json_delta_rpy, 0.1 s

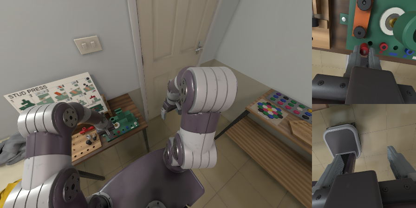R 276 -309 195, 0 0 -100, 0 -100 0, 94. L 429 75 51, 9 1 -100, 0 -100 -1, 18. Base. Camera 7 -41 738, 54 -33 -77, -52 -86 0

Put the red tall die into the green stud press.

{"left": {"position": {"x": -0.1, "y": -1.6, "z": -1.8}, "grip": 0.10}}
